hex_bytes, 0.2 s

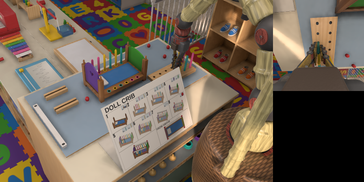R 258 933 1155, 0 100 0, -62 0 78, 9. Base. Camera 1037, 4 70 71, 100 -5 0

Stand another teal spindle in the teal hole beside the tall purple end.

80E80676E800800800FF6800800800
